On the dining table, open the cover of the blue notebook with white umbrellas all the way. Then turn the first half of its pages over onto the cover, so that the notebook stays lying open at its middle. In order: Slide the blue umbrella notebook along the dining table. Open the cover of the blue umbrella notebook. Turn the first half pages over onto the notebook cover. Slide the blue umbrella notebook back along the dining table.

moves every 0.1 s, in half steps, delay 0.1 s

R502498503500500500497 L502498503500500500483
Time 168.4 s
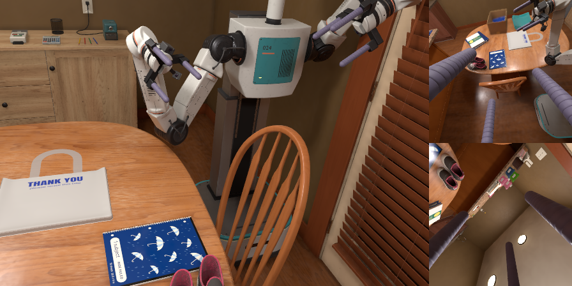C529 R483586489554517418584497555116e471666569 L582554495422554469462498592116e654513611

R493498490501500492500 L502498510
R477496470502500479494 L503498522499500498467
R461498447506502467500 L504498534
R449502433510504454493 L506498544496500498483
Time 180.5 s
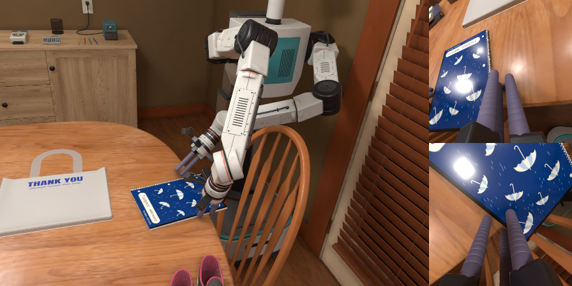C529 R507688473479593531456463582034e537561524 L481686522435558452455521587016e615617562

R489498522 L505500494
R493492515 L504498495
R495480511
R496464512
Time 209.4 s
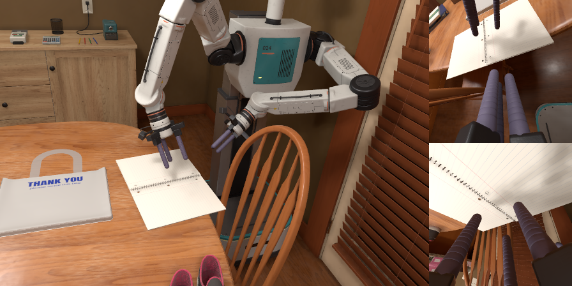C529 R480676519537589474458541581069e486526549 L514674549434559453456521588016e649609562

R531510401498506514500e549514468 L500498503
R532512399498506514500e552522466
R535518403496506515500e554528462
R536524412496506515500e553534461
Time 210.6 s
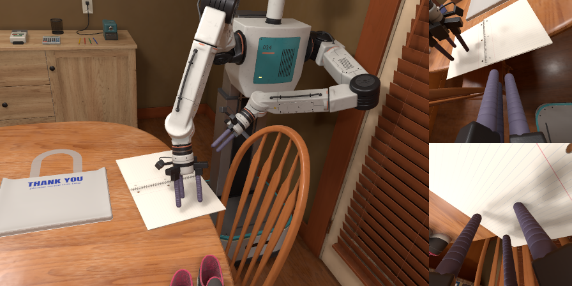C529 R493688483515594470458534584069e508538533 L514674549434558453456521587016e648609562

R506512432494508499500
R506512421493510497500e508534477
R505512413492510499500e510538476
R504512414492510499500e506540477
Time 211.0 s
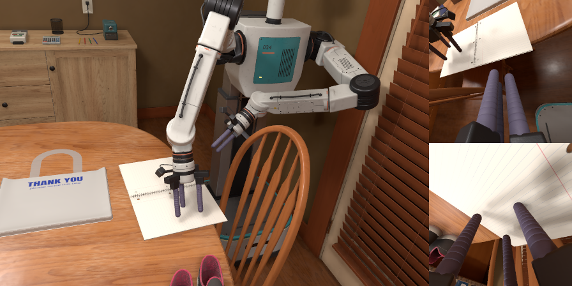C529 R494687468514593467465536586069e511542530 L514674549434558453456521587016e648609562

R501512417491512497500e503542476
R498512416489512498500e503544476
R494512414489510498500e501546477
R489512415490510500500
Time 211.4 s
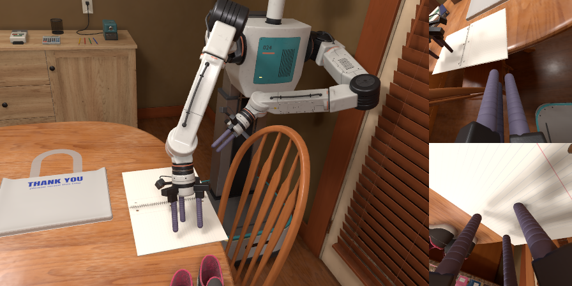C529 R494687451512592462473540587069e514548526 L514674549434558453456521587016e648609562

R486512417490512500500
R483512419490512500500
R480512436492510499500
R484512455493508500500
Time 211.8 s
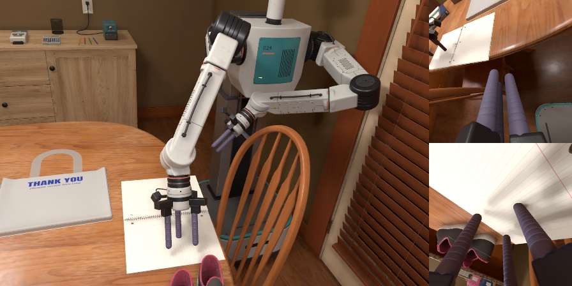C529 R492687434510590457480544587069e516557522 L514674549434558453456521587016e648609562

R488512476
hold
hold
hold
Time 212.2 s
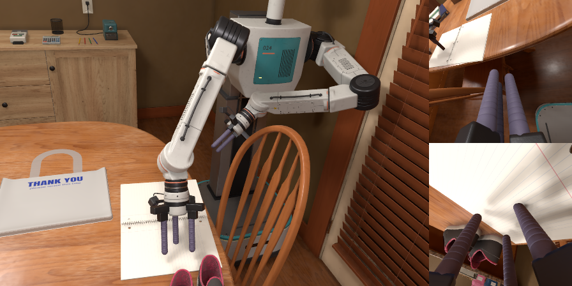C529 R490687430509589455482546587069e516561521 L514674549434558453456521587016e648609562

hold
hold
L500500500
L499500498
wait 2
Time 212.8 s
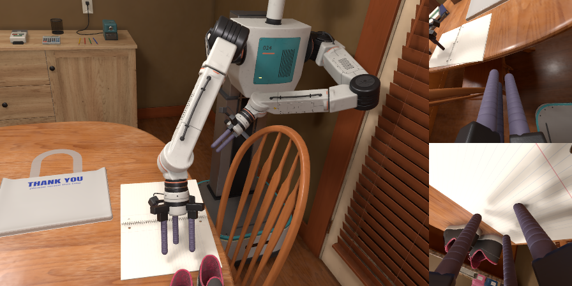C529 R490687430509589455482546587069e515561521 L514674549434558453456521588016e648609562

hold
R492514499 L502496503500500500520
R488510496 L505492507500500500540
R488496501 L506490508
R492480506 L506490508500500500540
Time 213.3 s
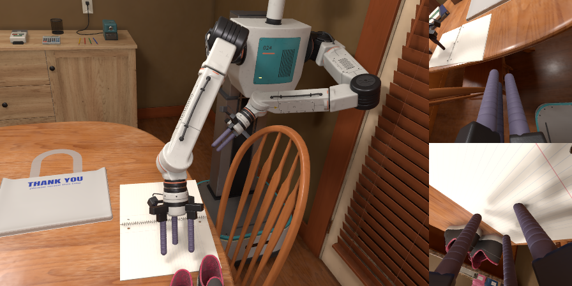C529 R489687429509589455482546587069e515561521 L514673550434559453456521588021e648609562

R496460508e510478508 L506488508500500500540
R500446510498500501519e515472511 L507488510497500500540
R498436518e511462516 L508488511
R493426525500500500528e509452523 L507490510500500500522
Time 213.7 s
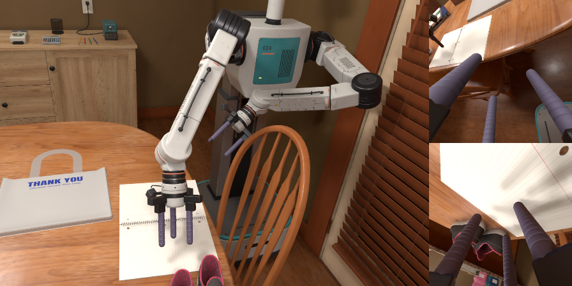C529 R488679431509588454482547587069e516555523 L515671551434558453457522587096e649607562

R490424531e509448528 L506490508
R486426536500500500518e509450530 L504490509
R487428541 L504490509
R487432541501500502509 L506490508
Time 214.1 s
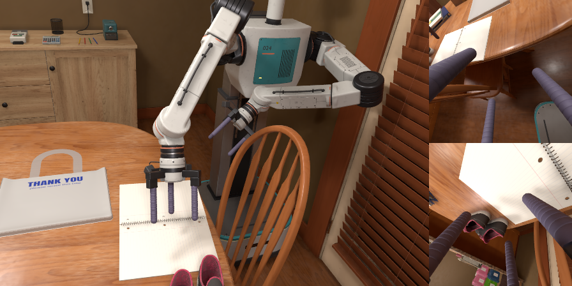C529 R485662437509588454483547586107e517542530 L516669552434558453456521587116e650605562

R490446534 L506490508
R493462525 L506490508
R495480513
R499492506
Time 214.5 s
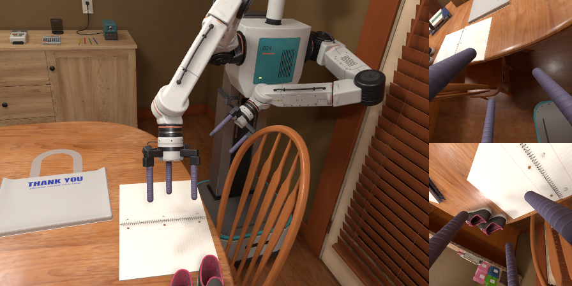C529 R483652444508588454482547587116e518533537 L517667554434558453456521587116e651604562

hold
hold
hold
hold
L502498506
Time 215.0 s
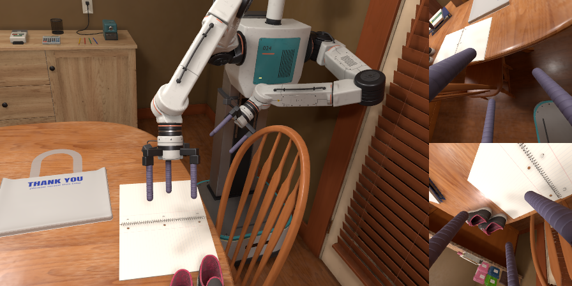C529 R483652444508589454482547587116e519532538 L517667554434559453456521587116e651604562

hold
hold
hold
hold
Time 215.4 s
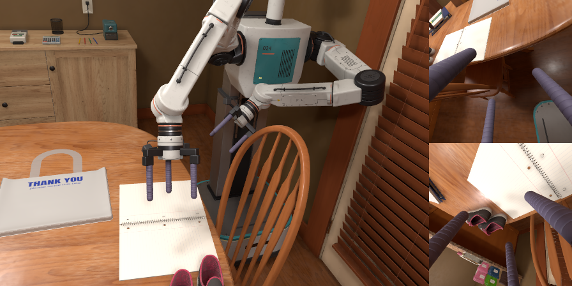C529 R483652444508589454482547587116e519532538 L517667554434559453457521588116e651604562

hold
hold
hold
hold
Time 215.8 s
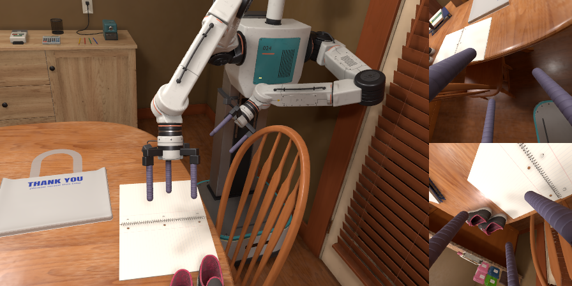C529 R483652444508589454482547587116e519532538 L517667554434559453456521587116e651604562

hold
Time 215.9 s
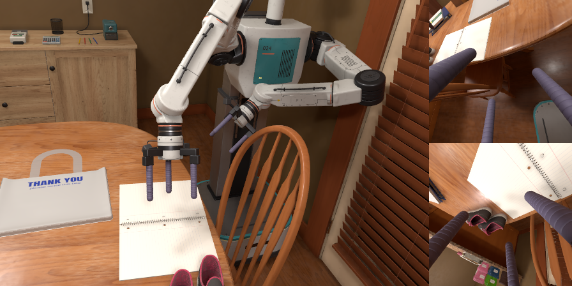C529 R483652444508589454482547587116e519532538 L517667554434559453456521587116e651604562

hold
hold
hold
hold
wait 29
done
